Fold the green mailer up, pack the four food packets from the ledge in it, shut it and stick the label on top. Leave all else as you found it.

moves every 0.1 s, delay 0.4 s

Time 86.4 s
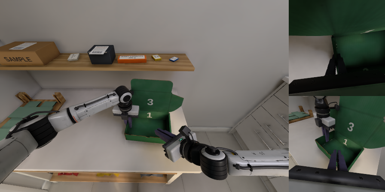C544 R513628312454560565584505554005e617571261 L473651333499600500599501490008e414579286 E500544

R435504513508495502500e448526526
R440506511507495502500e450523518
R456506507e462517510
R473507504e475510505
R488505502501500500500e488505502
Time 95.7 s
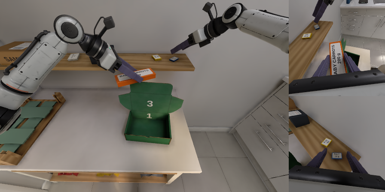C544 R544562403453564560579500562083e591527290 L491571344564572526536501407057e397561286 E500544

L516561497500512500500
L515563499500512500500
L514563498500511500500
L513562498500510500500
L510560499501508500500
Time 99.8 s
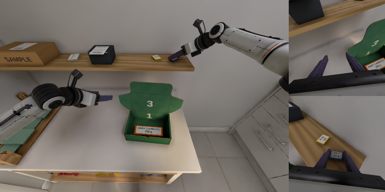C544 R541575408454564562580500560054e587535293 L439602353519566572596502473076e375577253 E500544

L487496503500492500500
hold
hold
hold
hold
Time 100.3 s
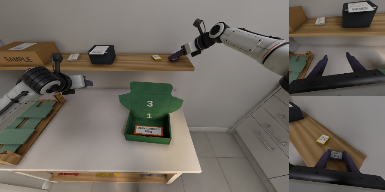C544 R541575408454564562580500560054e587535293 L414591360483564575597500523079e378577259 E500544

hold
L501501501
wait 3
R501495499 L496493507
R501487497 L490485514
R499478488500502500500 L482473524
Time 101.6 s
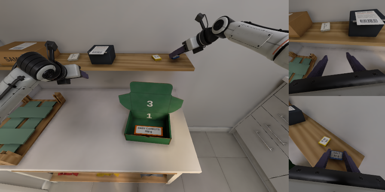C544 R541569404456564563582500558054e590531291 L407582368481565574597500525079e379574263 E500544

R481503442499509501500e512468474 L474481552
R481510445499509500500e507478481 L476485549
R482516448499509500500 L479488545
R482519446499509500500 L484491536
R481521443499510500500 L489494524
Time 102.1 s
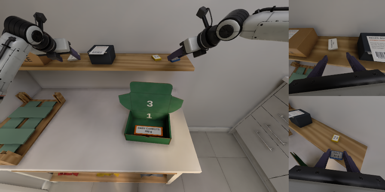C544 R534564379466564569589500545054e604514277 L393567391482565574597499524079e386563278 E500544

R480522444500510500500e486496511 L494496512
R480526449500510500500e475496519 L497499504
R482537464499511500500e465505530
R483547480499511500500e458517538
R485556495500510501500e455530539
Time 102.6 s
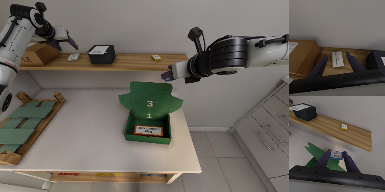C544 R524573348478564574596500528054e606508272 L385562410482565574597499524079e400548291 E500544

R486562505500510501500e455542536
R487565509500510500500e456548530
R487565509500510500500e457550522
R488564509500509501500e462551514
R491563509500508500500e469549508 Le501501500
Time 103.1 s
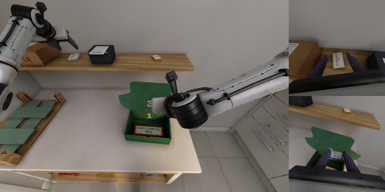C544 R515598336493564576600500509054e587514288 L384562411481564574597500525079e401547291 E500544

R495560509499505500500e484554501
R498556509e499556495
R501549508e503549492
R502539507500500500500e501535492
R502525505e501522494
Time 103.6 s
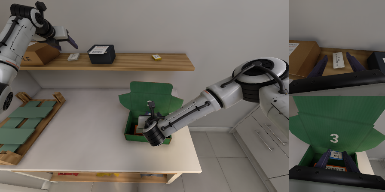C544 R508633341507564577600500491054e564542299 L384562410481564574597500525079e401548291 E500544

R501514503e502513496
R501506502
hold
hold
hold
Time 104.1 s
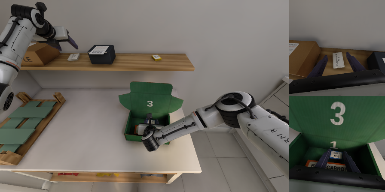C544 R508654344508564576600500490054e563564296 L384562411481564574597500525079e401547291 E500544

hold
hold
L500499500
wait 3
R500500500500500500512 L499508505
L498517510
L498525513
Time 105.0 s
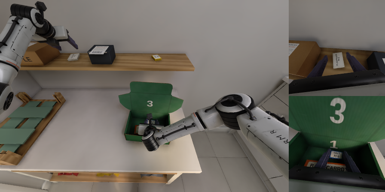C544 R509654344508564576600500490054e563566295 L384561411481564574597500525079e401547291 E500544

L497528513500500500476
R500497500 L498524509
R500492500 L499515505500500500471
R500484500 L500507501
R501476500 L500501500
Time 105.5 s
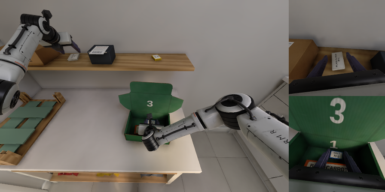C544 R509654344508564576600500490065e563566295 L384570415481565574597500524079e404547293 E500544

R504462500e513474505
R510451500500499500500e521462505
R523449501499496500500e536459499
R537454501499494500503e553459490 L500500500500500500495
R548459502499493500500e563460479
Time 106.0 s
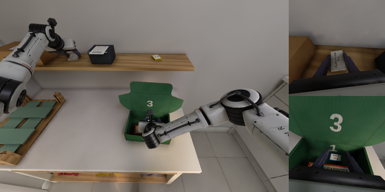C544 R509646344507564576600500490066e566562296 L383576417481565574597500524054e407547294 E500544

R555463501498492499504e568461467
R557464501498492499500e568467455
R556464500498492500500e568482442
R557465500498492500500e566497430
R558465501498492499503e553503428
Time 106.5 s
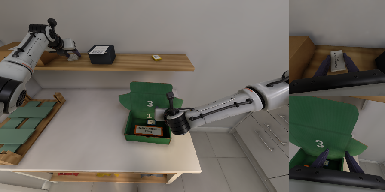C544 R527620345500566575600500501070e589540293 L383576417482565574597500524053e408547294 E500544

R556466501498492499500
R550468501499493500500e527509440
R538476500499495500500 L500500500
R525485500499496499500
R512493501
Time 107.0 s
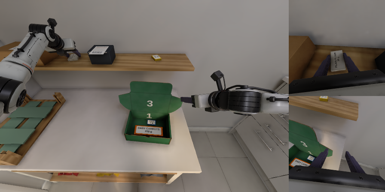C544 R558600345488569572599500517073e624532260 L383576417482565574597500524053e407547294 E500544

hold
hold
hold
hold
hold
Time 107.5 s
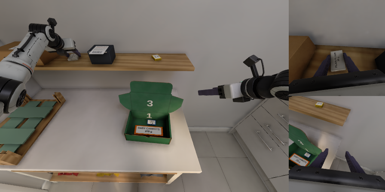C544 R573590345482569570597501525073e632535239 L383575417481565574597500524053e408547294 E500544

R495496507 L500493499
R488491515 L502486496
R478484526 L508481488500501500500
R471478534 L515482478500502500500e474517487
R469477535 L521490470499503500500
R471478533 L527499464498503500500
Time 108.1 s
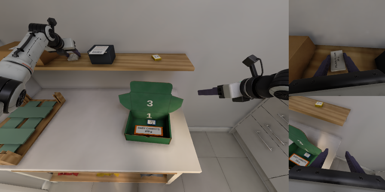C544 R572590346482569570597500524073e632535241 L383574417481565574597500524053e407547294 E500544

R471479534 L532502459498503499500
R468477538e467482537 L537504452498504499500
R463476542e461481537 L540508447498504500500
R460477543e456486537 L541513446498504500500
R459482543e452492536 L542518447497505499500
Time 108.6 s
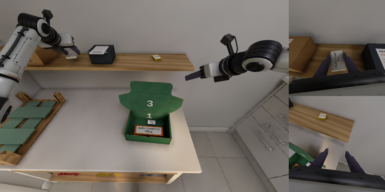C544 R558579363482570569597500524073e621524262 L392567404483565574598501521053e395557286 E500544

R459486544e448497534 L542524449497505499500
R458487544 L541528450497504499500
R459488542 L541531451497504500500
R465490537 L541531451497504500500e498516487
R476493527 L542531451497504499500
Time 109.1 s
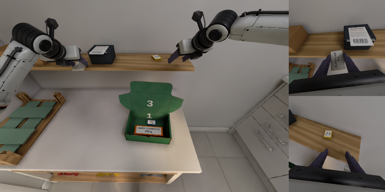C544 R537568386482570569597500524073e599517282 L414572376489566574599501514053e385569274 E500544

R486495517 L543531454498505499500
R495497508 L546533461498505500500
L548536471498504500500
L552539482498504500500
L555541490498504500500
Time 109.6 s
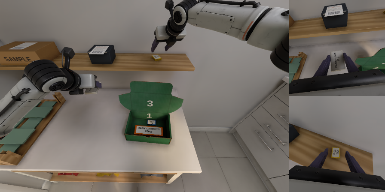C544 R517562406482570569597500525073e569520295 L436588349494569572600501507053e384578266 E500544

L556541494498505499500e536521507
L555541494498505499500e535518505
L553542495498504499500e536518502
L549544495498504499500e533517498
L538547496499504499500e523514493
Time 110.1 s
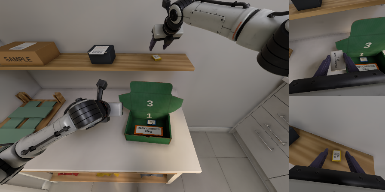C544 R516561408482570570597500524073e565521296 L463608335500571570600501499053e398592267 E500544

L524547498e513512489
L510544499e504509488
L502536500
L499523500
L499512500
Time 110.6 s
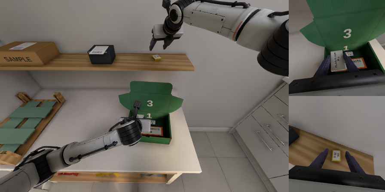C544 R516561408483569570597500524073e565521296 L490632332505573568600500492053e416601268 E500544

hold
hold
R500509504 L499500500499500500512
R499518508
R498526511500499500500 L500500500500500500500
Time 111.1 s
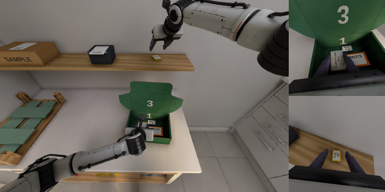C544 R516561408482569570597500524073e566521296 L493649332506573568600500491053e418605263 E500544

R498529512500499500473
R499524508 L500497500
R500515503500500500468 L500492500
R501506501 L500486500
L499480501
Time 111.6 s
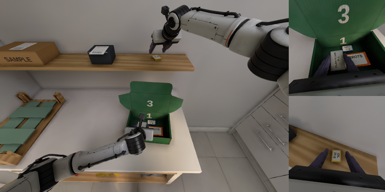C544 R516568411482570569597500525073e563526298 L493649332506573568600500491061e417605263 E500544

L495469502497500497500
L489461505492501492493e483486511
R500500500500500500495 L479463509485502484500e467481508
L470469511479502477487
L467472513476502474500
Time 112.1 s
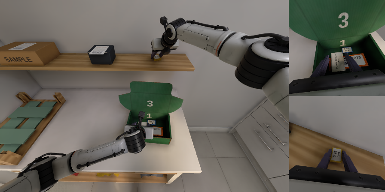C544 R515576413482570569597500525044e561531299 L493643332506573568600500491065e417604264 E500544

L466472513476503473485e474488494
L465471513474503471500e485492497
L462469513472503469495e492488507
L463467514474502470500
L468469513477502473500
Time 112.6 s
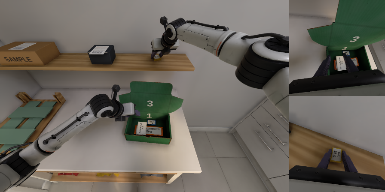C544 R515576413482570569597500525044e561530299 L480624337534584543594465494052e401594267 E500544

L472473511480502477500
L478479509485502483500
L485487506490501489500
L494495503494500495497
L498499501
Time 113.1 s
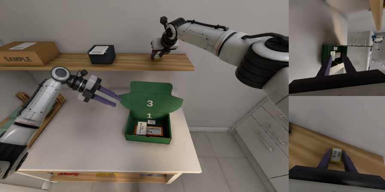C544 R515576413482570569597500525044e561530299 L460607345577563503562423518042e397587272 E500544

L500501500
hold
hold
hold
R500494499 L501500500498499499500
